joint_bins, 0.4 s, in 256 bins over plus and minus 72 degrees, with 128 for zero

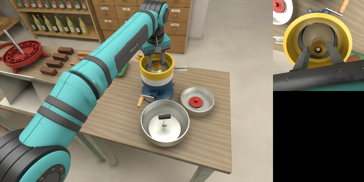R joints 19 22 70 0 87 -45, 834 -268 209, 0 0 -100, -44 90 0, 45. Camera 274 -343 721, 60 20 -78, 18 -98 -12

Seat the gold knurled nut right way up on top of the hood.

128 128 128 128 128 49 104
